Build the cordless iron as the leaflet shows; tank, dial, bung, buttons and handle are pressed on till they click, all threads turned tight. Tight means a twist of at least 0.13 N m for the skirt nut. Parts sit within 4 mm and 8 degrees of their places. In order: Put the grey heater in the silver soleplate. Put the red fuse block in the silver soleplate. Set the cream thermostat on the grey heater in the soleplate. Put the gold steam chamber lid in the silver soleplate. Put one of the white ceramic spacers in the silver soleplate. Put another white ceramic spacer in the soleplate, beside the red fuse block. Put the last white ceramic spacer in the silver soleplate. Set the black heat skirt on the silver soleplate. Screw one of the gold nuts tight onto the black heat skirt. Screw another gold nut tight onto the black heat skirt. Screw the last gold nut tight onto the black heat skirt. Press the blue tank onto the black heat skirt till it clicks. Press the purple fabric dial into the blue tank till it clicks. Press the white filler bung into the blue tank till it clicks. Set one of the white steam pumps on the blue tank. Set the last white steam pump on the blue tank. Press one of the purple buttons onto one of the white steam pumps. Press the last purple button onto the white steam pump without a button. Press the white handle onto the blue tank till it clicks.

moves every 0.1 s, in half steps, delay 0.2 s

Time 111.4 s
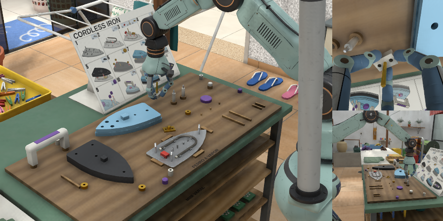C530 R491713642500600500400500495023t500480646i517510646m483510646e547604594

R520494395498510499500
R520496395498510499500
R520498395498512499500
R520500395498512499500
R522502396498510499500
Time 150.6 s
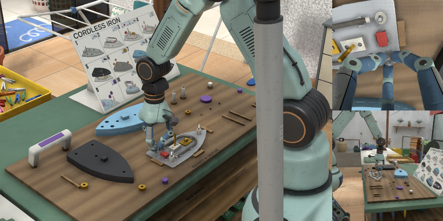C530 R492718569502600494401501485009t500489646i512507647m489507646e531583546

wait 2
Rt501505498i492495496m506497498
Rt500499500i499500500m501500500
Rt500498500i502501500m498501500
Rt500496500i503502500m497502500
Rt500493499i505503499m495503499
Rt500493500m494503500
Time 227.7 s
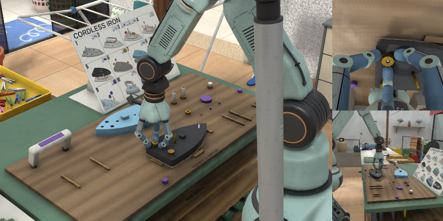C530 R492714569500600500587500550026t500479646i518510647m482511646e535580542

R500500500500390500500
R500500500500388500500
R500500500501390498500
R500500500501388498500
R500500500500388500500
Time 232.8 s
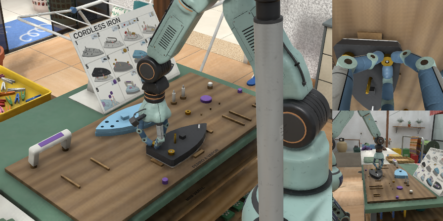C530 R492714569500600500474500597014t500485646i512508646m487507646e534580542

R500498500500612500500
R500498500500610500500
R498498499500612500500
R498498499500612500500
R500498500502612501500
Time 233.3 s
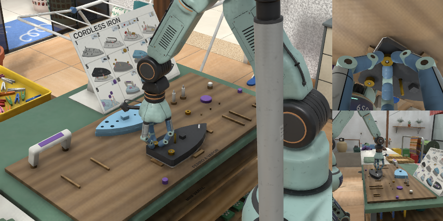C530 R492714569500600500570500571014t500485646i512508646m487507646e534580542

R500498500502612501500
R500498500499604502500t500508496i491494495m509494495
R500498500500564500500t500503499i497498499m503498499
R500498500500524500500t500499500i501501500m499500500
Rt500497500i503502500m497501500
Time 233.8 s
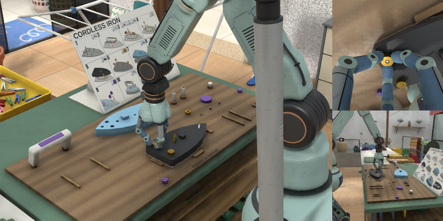C530 R492714569500600500597500477014t500485646i512508646m487507646e534580542

Rt500496500m497502500
Ri502501500
Ri503501500m498501500
Rt500499500m498501500
R500500500500492500500t500499500i502501500
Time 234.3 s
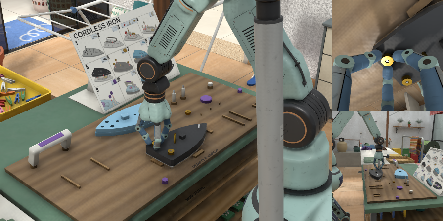C530 R492714569500600500594500467022t500480646i516509646m484510646e535580542

R500500500500456500500
R500500500500418500500
R500500500501400498500i501500500
R500500500501398498500
R500500500500396500500
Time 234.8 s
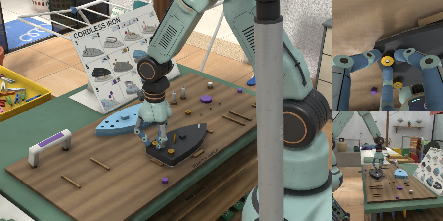C530 R492714569500600500600500508026t500479646i518510646m482510646e535580542

R500500500500396500500
R500500500500396500500
R500500500500394500500
R500500500500398500500
R500500500500398500500
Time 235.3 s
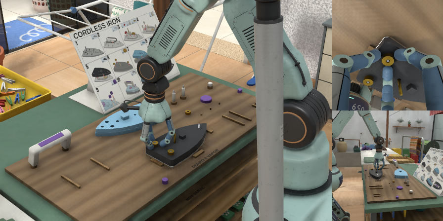C530 R492714569500600500549500587026t500479646i518510646m482510646e534580542

R500500500500396500500
R500500500501396498500
R500500500501396498500
R500500500500394500500
R500500500500396500500
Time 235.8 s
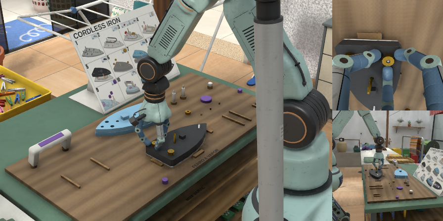C530 R492714569500600500457500590026t500479646i518510646m482510646e535580542

R500500500501396498500
R500500500501396498500
R500500500500396500500
R500500500500396500500
R500500500501398498500
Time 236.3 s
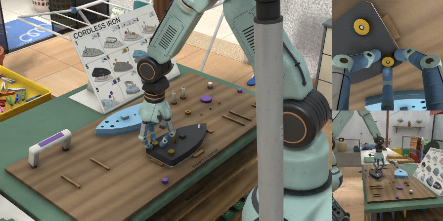C530 R492714569500600500401500514026t500479646i519510646m482510646e534580542

R500500500501396498500
R500500500500396500500
R500500500500396500500
R500500500500396500500
R500500500501398498500
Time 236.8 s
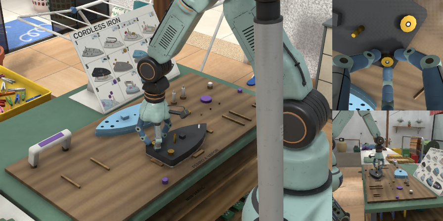C530 R492714569500600500433500426026t500479646i519510646m482510646e535580542

R500500500501404498500
R500500500500438500500
hold
hold
R500500500500500500500
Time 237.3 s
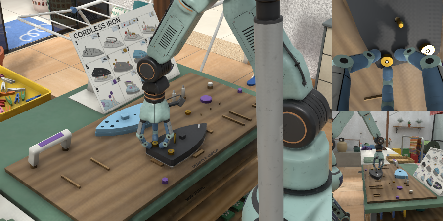C530 R492714569500600500502500400026t500479646i519510646m482510646e534580542

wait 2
R497500501
Rt500504500i496498500m504498500
hold
Rt500504500i496498500m504498500
Rt500504500i496498500m504498500
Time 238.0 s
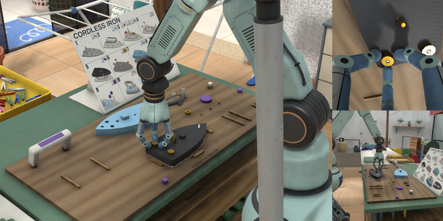C530 R491714569500600500502500400023t500481646i517510646m483510646e534580542

Rt500504500i496498500m504498500
Rt500499500i500501500m504497500
Rt500504498i494497497m505497497
Rt500509495i488493493m511493493
R500500500500506500500
R500500500500540500500t500509496
R500498500500578500500
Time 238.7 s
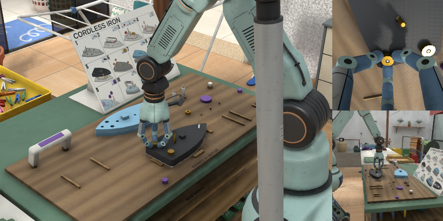C530 R491714569500600500502500400015t500484646i514508646m487507646e534580542

R500498500500596500500t500509496i488494494m511493494
R500500500500596500500t500510495i486494492m512492492
R500500500500596500500t500511494i484493491m514491491
R500498500500598500500t500512494
R500498500499600502500
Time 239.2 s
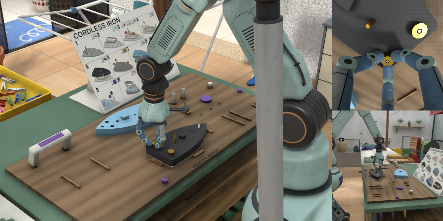C530 R491714569500600500433500425014t500485646i514507646m488508646e534580542

R500498500499600502500m514490491
R500498500500598500500
R500498500500596500500
R500498500500598500500
R500498500500598500500
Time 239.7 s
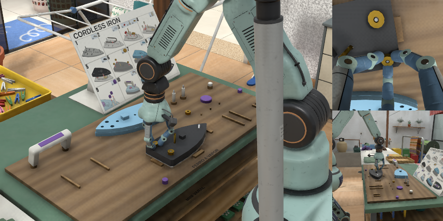C530 R491714569500600500400500509014t500485646i514507646m488507646e534580542

R500498500500598500500
R500498500499596502500
R500498500499588502500
R500498500500578500500
R498498499500574500500
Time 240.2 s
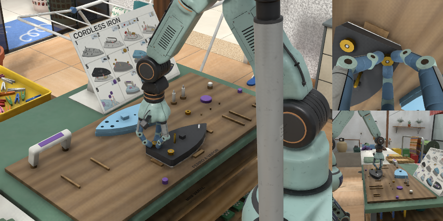C530 R491714569500600500438500579014t500485646i513507646m488507646e534580542

R498498499500574500500
R500498500500574500500
R500498500500574500500
R500498500502574501500t500510496i486495493m513491492
R500498500502574501500t500508497i489497495m510492494
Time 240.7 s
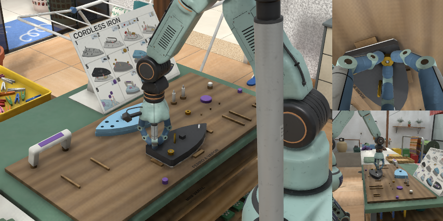C530 R491714569500600500505500600014t500485646i513507646m487507646e534580542

R500498500499574502500
R498498499499576502500
R498498499500576500500
R498498499500570500500t500508496i487496494m510490493
R500498500500542500500t500509495i486495493m511488492
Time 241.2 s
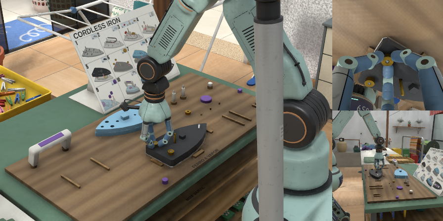C530 R491714569500600500568500573014t500485646i513507646m488509646e534580542

R500500500500516500500t500511495i485494492m512486491
Rt500511494i484494491m513485490
Rm512485490
Rt500509496i488495494m510490493
R498498499t500503499i496498498m503496498
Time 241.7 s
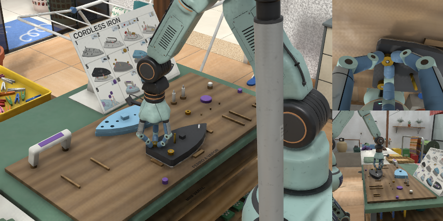C530 R492714569500600500589500546014t500485646i513507646m489510646e534580542

Rt500499500i501501500m499501500
Rt500497500i503502500m497501500
Rt500495500i504502500m496502500
Rt500492500i506504500m492502500
Rt500494500m492501500
Rm495500500
hold
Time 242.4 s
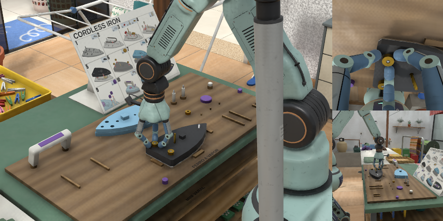C530 R491714569500600500589500546027t500478646i518510646m483513646e534580542

hold
R500488500500476500500m499500500
R501476503500452500500t500503499i495497498m504497498
R508470517500430500500t500502500i498499500m502498500
R518470534500416500500t500503499i495497498m505497498
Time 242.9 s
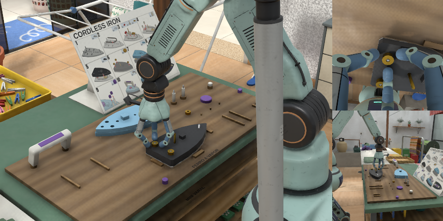C530 R491711569500600500579500561031t500477646i520512646m480512646e536579541

R523476552500410500500t500508497i490494496m510494496
R526484560501410498500t500501500i498499500m501499500
R529490563501410498500t500504499i495497498m505497498
R528494565501408498500t500495502i507504503m494504503
R528498565501408498500
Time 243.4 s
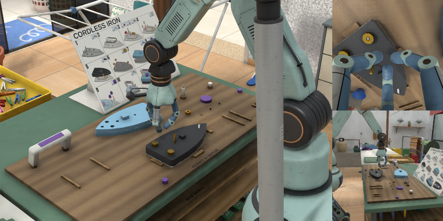C530 R496706581500600500518500598016t500482644i513508644m487508644e540578543

R530500566501406498500t500496502i506503503
R528502565500408500500
R529504563500410500500
R529506563503408499500
R528506565503406499500
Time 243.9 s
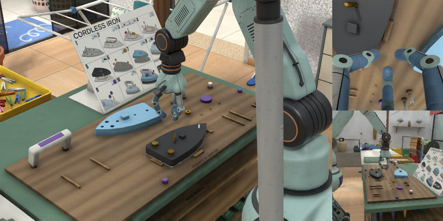C530 R504706598500600499437501578027t500478647i519511647m482511646e542580551

R529510563501408498500
R529512563501408498500
R527516562500408500500
R527518562500408500500
R526522555503410499500
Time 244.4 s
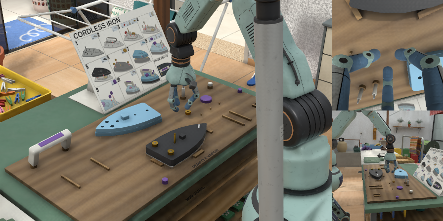C530 R512709617500600499400500494028t500478647i519511647m482511646e544586563

R521522547503412499500
R515520535500424500500
R511518525500442500500
R505510513502468501500
R501504503503488499500
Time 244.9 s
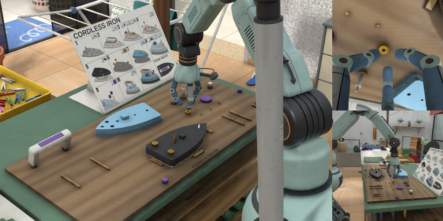C530 R517714628500600499427499432028t500478647i519511647m482511646e544592570

R500500500
R500500500500500500500
hold
hold
R501514498
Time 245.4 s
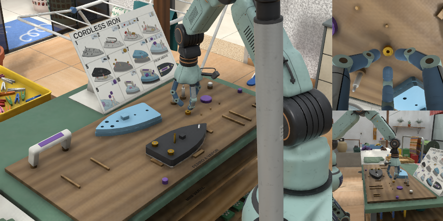C530 R518715629500600500434500425028t500478647i519511647m482511646e544593571

R501528498
R501534498
R500530500
R500518500
R500506500
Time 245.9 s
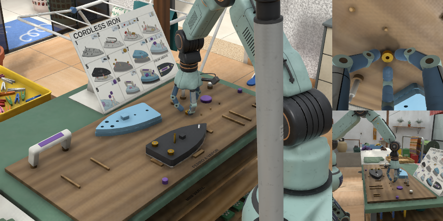C530 R518720629500600500434500425028t500478647i519511647m482511646e544595573

hold
Rt500505500i495497500m503498501
hold
Rt500505500i495497500m504497500
Rt500505500i495497500m505497500
Rt500505500i495497500m505497500
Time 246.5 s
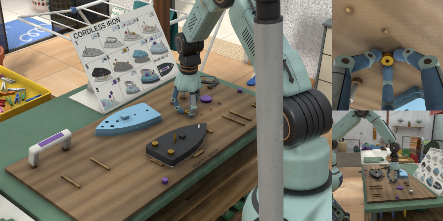C530 R518722629500600500434500425020t500482647i515509647m484510647e543597574

Rt500500499i499500500m502499500
Rt500505497i492496495m506496496
Rt500510494i486492491m512493492
Rt500514493i482490488m517490489
Ri484490491m516491491
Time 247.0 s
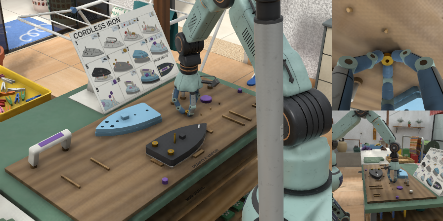C530 R518722629500600500434500425016t500484647i513508647m486508647e543597574

Ri485490491
Ri486490491
Rm515491491
R500496500500498500500
R502480496500484500500
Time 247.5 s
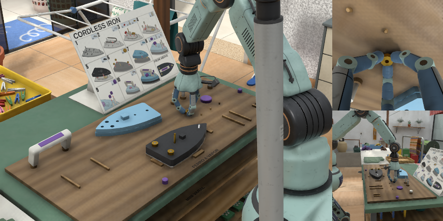C530 R518722629500600500434500425013t500484646i512507646m487507646e543597574

R502460490500466500500
R506446468500450500500
R513444440500440500500
R518456420500436500500
R521472409498434499500
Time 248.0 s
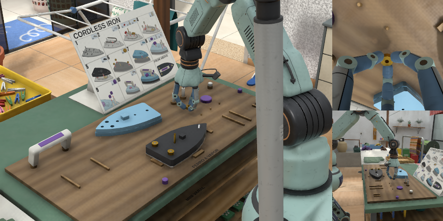C530 R519713624500600500458500409013t500484646i512507646m487507646e546588566

R520488406498434499500i486489491m514491491
R518498410498438499500
R516504426498446499500
R513506447500458500500
R508504473500476500500
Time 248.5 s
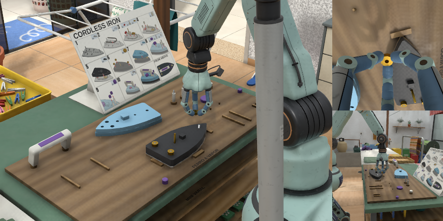C530 R524708602500600500511500401013t500484646i512507646m488507646e550578553

R502500490
R498500499498500499500
hold
R500502500i486489491m513490492
R501506498
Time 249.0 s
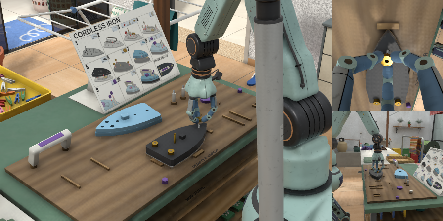C530 R526709595500600500531500405013t500484646i512507646m488507646e551576550

R501510498
R501514498
R500516500
R500516500
R500514500500508500500
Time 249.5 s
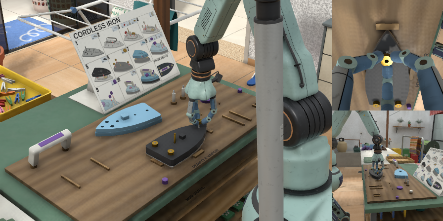C530 R526711595500600500531500405013t500484646i512506646m488507646e550577551

R500508500500546500500
R500502500500586500500
R500502500500608500500
R498502499500612500500
R498502499500612500500
